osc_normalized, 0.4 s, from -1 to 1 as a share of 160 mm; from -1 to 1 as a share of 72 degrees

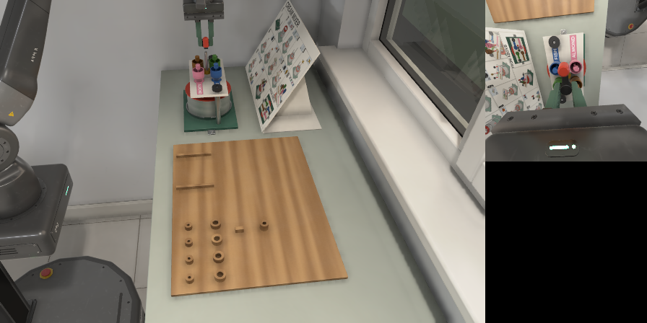R 576 378 248, 0 0 -100, -100 1 0, 21. Base. Camera 541 -761 773, 10 74 -66, 99 -12 0

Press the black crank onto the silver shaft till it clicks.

[-0.008, 0.053, -0.128, -0.001, 0.001, 0.007, 1.00, 0.000, 0.000, 0.000]
